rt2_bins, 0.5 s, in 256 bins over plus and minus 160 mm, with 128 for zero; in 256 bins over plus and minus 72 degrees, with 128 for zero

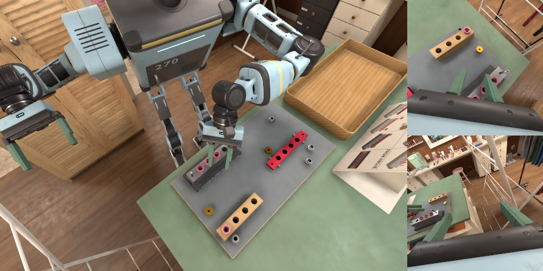R 363 -457 249, 87 12 -48, 9 -99 -8, 110. L 541 -66 119, 47 -39 -79, -64 -77 0, 40. Base. Camera 761 -201 702, -48 20 -85, 46 89 -5

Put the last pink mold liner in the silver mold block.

0 128 128 128 128 128 128 0 212 94 117 126 124 133 161 128 128 128
